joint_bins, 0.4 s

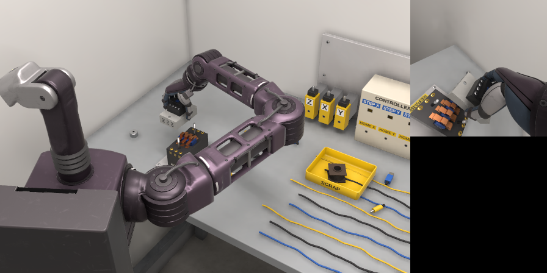R joints 98 51 -92 101 103 -56 -12, 513 -116 138, 1 0 -100, 50 87 1, 53, tips 13 6 105, 18 72 105, 3 72 105, -11 71 102, -22 70 92. Torso joints 609. Base. Camera -685 -349 1042, 77 11 -63, 10 -99 -4

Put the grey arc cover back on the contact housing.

126 147 129 151 123 129 131 120 128 128 128 128 128 128 128 128 128 128 128 128 128 128 128 128 128 128 128
